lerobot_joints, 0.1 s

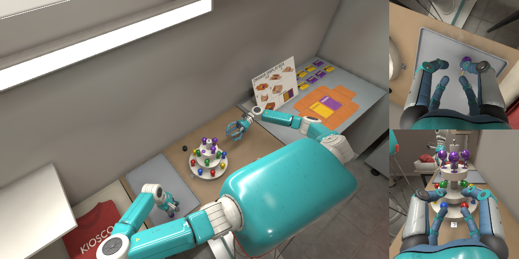R joints 41 40 -49 79 -41 62 -137, 447 -81 166, -17 97 -17, 72 0 -70, 44, tips 0 -29 123, 29 0 123, 0 29 123, -29 0 123. L joints 13 96 -41 130 92 -57 20, 253 379 99, -8 -26 -96, -96 28 0, 33, tips 0 24 123, 23 0 123, 0 -23 123, -23 0 123. Torso joints 502. Base. Camera -134 410 1163, 56 -26 -79, -45 -89 -3
{"right_j1.pos": 41.3, "right_j2.pos": 40.3, "right_j3.pos": -49.0, "right_j4.pos": 79.0, "right_j5.pos": -40.8, "right_j6.pos": 62.2, "right_j7.pos": -137.3, "right_grip.pos": 35, "right_thumb_x.pos": 0.0, "right_thumb_y.pos": -28.7, "right_thumb_z.pos": 123.4, "right_index_x.pos": 28.6, "right_index_y.pos": 0.0, "right_index_z.pos": 123.1, "right_middle_x.pos": 0.0, "right_middle_y.pos": 28.7, "right_middle_z.pos": 123.3, "right_ring_x.pos": -28.7, "right_ring_y.pos": 0.0, "right_ring_z.pos": 123.2, "left_j1.pos": 12.9, "left_j2.pos": 95.9, "left_j3.pos": -41.3, "left_j4.pos": 129.7, "left_j5.pos": 91.7, "left_j6.pos": -57.2, "left_j7.pos": 19.9, "left_grip.pos": 26, "left_thumb_x.pos": 0.0, "left_thumb_y.pos": 23.5, "left_thumb_z.pos": 123.3, "left_index_x.pos": 22.7, "left_index_y.pos": 0.0, "left_index_z.pos": 123.4, "left_middle_x.pos": 0.0, "left_middle_y.pos": -23.1, "left_middle_z.pos": 123.3, "left_ring_x.pos": -22.8, "left_ring_y.pos": 0.0, "left_ring_z.pos": 123.3, "t1.pos": 502.2, "forward.pos": 0.0, "left.pos": 0.0, "turn_left.pos": 0.0}

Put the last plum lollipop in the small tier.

{"right_j1.pos": 41.3, "right_j2.pos": 40.3, "right_j3.pos": -49.0, "right_j4.pos": 79.1, "right_j5.pos": -40.8, "right_j6.pos": 62.2, "right_j7.pos": -137.3, "right_grip.pos": 35, "right_thumb_x.pos": 0.0, "right_thumb_y.pos": -28.3, "right_thumb_z.pos": 123.3, "right_index_x.pos": 28.3, "right_index_y.pos": 0.0, "right_index_z.pos": 123.1, "right_middle_x.pos": 0.0, "right_middle_y.pos": 28.8, "right_middle_z.pos": 123.3, "right_ring_x.pos": -28.8, "right_ring_y.pos": 0.0, "right_ring_z.pos": 123.2, "left_j1.pos": 12.8, "left_j2.pos": 95.4, "left_j3.pos": -43.5, "left_j4.pos": 135.3, "left_j5.pos": 75.2, "left_j6.pos": -60.9, "left_j7.pos": 25.0, "left_grip.pos": 26, "left_thumb_x.pos": 0.0, "left_thumb_y.pos": 23.1, "left_thumb_z.pos": 123.2, "left_index_x.pos": 23.2, "left_index_y.pos": 0.0, "left_index_z.pos": 123.3, "left_middle_x.pos": 0.0, "left_middle_y.pos": -22.4, "left_middle_z.pos": 123.1, "left_ring_x.pos": -22.3, "left_ring_y.pos": 0.0, "left_ring_z.pos": 123.2, "t1.pos": 502.2, "forward.pos": 0.1, "left.pos": 0.0, "turn_left.pos": 0.0}
